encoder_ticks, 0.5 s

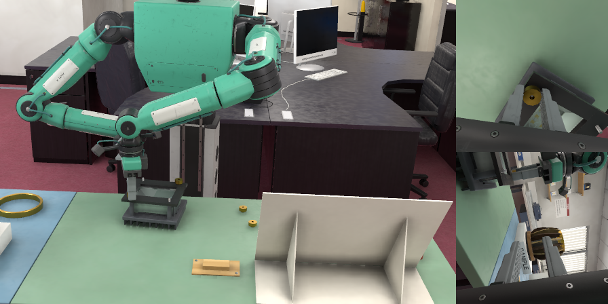R joints 11 48 -99 130 -85 -95 9, 301 -172 125, 100 0 0, 0 0 100, 30. L joints 85 7 -110 86 -93 69 -168, 544 -61 99, -1 0 -100, -93 -36 1, 23. Torso joints 780. Base. Camera 2004 375 805, -93 -11 -35, -13 99 4
2178,2590,921,3526,1086,965,2146,30,3018,2124,797,3026,988,2836,136,23,780,0,0,2048

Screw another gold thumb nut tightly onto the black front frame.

2178,2590,921,3526,1086,965,2146,30,3021,2124,795,3025,992,2832,381,38,780,0,0,2048
